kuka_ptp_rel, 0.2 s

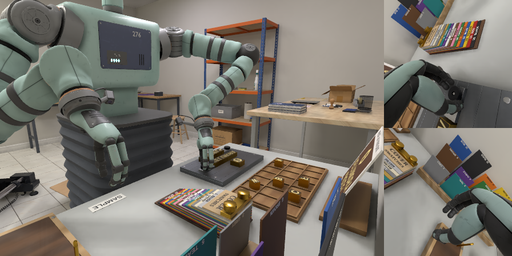R joints 6 35 -11 135 56 -111 68, 381 -249 143, 0 0 -100, 100 0 0, 33, tips 12 16 104, 18 62 105, 4 62 105. L joints 74 47 -116 126 21 -64 118, 322 95 39, -1 0 -100, -82 57 0, 31, tips 13 -17 105, 20 -61 105, 5 -61 105. Torso joints 318. Base. Camera 714 -420 303, -64 74 -22, 76 65 0

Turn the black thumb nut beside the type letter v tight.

R: PTP_REL {A1 0.12, A2 -0.01, A3 0.05, A4 0.04, A5 0.17, A6 -0.22, A7 0.12}
R: GRIP(33.8)
L: PTP_REL {A1 -8.81, A2 -4.65, A3 9.96, A4 0.18, A5 16.76, A6 -28.37, A7 21.05}
